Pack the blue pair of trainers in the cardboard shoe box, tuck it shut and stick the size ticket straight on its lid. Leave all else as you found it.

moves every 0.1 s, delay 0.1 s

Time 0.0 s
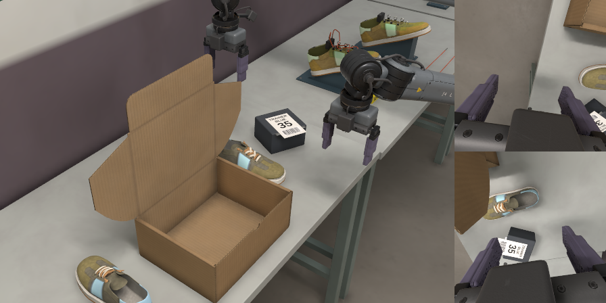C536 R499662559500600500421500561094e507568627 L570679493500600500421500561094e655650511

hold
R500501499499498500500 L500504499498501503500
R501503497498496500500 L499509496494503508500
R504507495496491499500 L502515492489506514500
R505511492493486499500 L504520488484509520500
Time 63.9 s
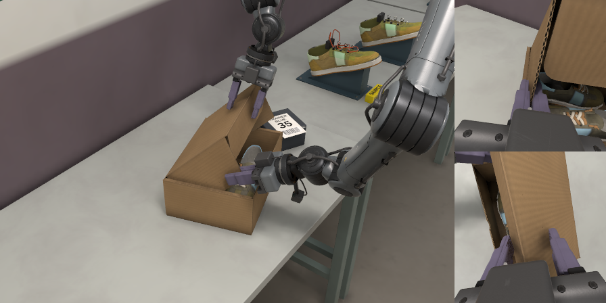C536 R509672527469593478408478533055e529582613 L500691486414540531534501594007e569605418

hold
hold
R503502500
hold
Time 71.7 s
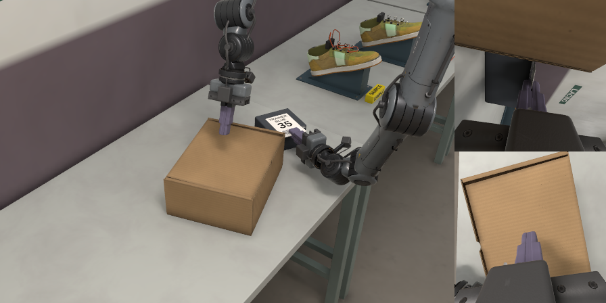C536 R498685523486593465408501539000e530585610 L548712565456506590497400506000e591636470

R496498500 L505480487
R495498502499501501500 L500467484500497500500e482490454
R493497502498501501500 L494457479501493499500e483486451
R492498503498501501500 L483456472502488498500
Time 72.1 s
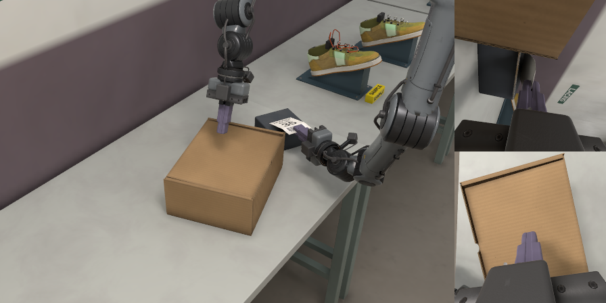C536 R496684523484592463408501540000e530585612 L550701558453507588496400506000e584632451

R492498503498501501500 L471460466502483499500
R491497503498501502500 L461467461501479498500
R491497503498501502500 L457475459499478497500e503491478
R491497503498502501500 L454484460497478496500e500492485
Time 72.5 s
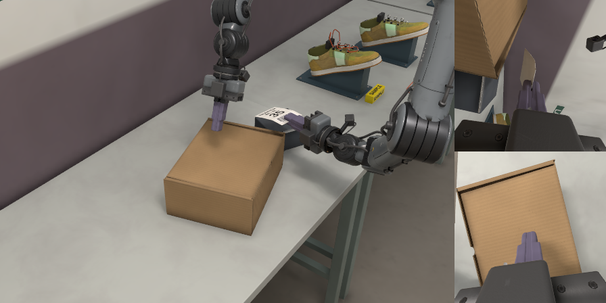C536 R492683525482590460409500541000e531585614 L536685542432509572491400504000e585626437

R490497502497502501500 L450491461495478495500e499495491
R490498503497501502500 L448499465493478492500e497498497
R491498503498501502500 L450506470492479491500e493500503
R492496502 L461510479494485492500
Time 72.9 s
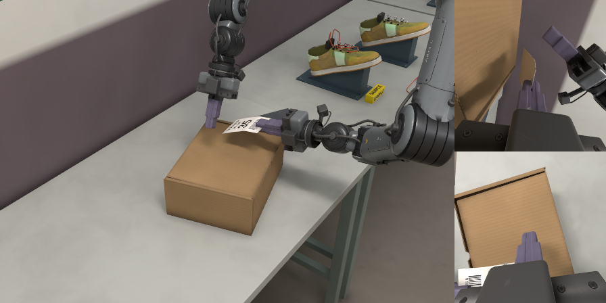C536 R488682526479588457410499543000e531585616 L514682526413522545479402508000e584625435

R495496501499501501500 L475511487496490494500
L489507493497495496500
L498502499
hold
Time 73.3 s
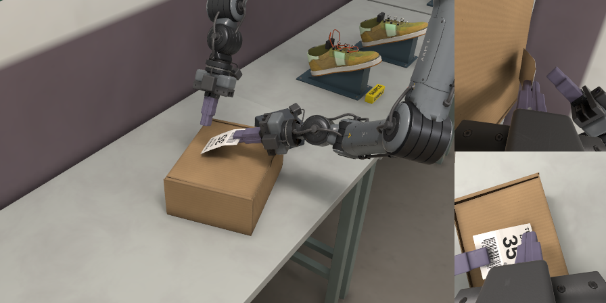C536 R486680526477587456410499544000e531585617 L505686521411531532471405510000e582625437

hold
R502505499 L500503501
R504511498 L500507501
R508519497 L502512500
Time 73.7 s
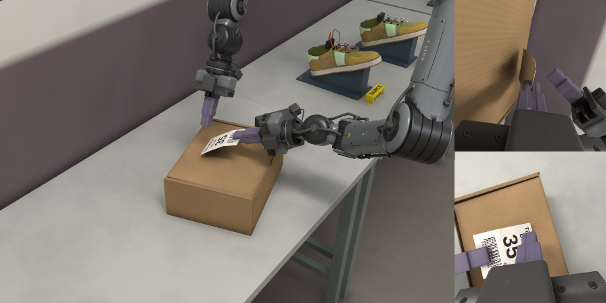C536 R487682526477587457410499544000e532587616 L505686521411531532471405511000e582626437

R510526496499501499500 L504516498
R510528497e505514491 L507518497
R508526498500501500500 L509517497
R504520499500501501500 L508516498
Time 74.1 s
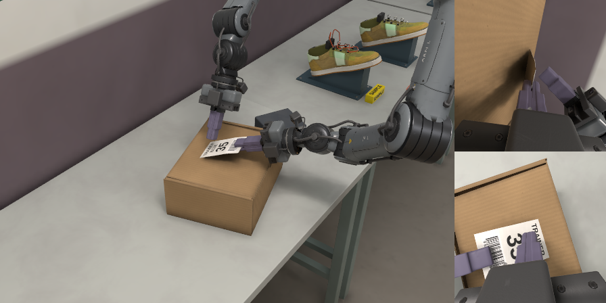C536 R491693524478587456411500545000e534593612 L507693520411531532471405510000e585628440

R502516499 L505514498e501503507
R500511500500501501500 L503508499
R499508500 L500503499
R500505500
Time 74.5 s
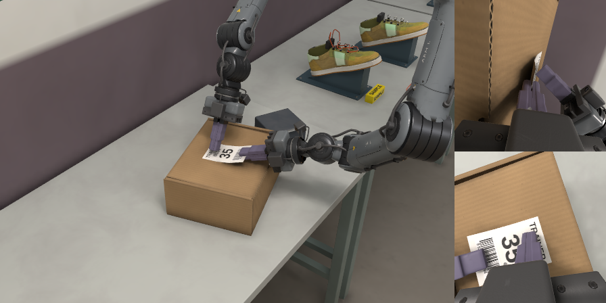C536 R491699524476587456411499546000e536596610 L509698519411531533471405510000e585629442

R500504500 L500500500
R500504500500501500500
hold
hold
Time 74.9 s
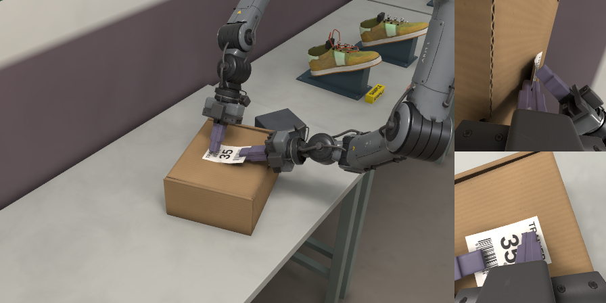C536 R491699524476587456412499547000e536596610 L509698519411531532471405511000e585629442

hold
hold
L501500500
hold
hold
L501500500500500500513
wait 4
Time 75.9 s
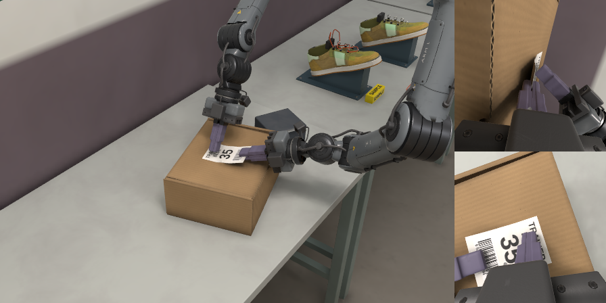C536 R491699524476587456412499547000e536596610 L509698519411531532471405511007e585629442

hold
L503500499
L507499497
L513497495
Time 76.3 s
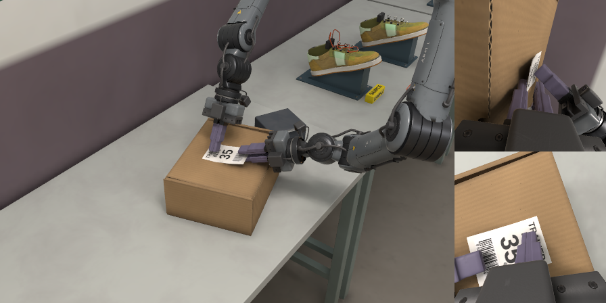C536 R491699524476587456412499547000e536596610 L510698519411531532471405511013e586629442

L516493493
R500503500 L518491493
R500501500500501500500 L519490492
R503497499 L520488493501500500500
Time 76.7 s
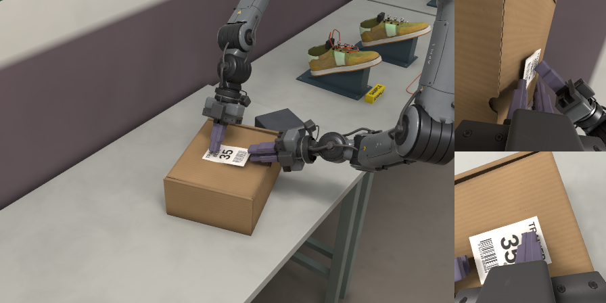C536 R491699524476587456412499547000e536596611 L517695516411531532471405511013e590627436

R507491498499499499500 L521483492501501499500e504491482
R513489495 L522480492
R522494491499499498500 L521478491501501500500
R523503491 L523479492
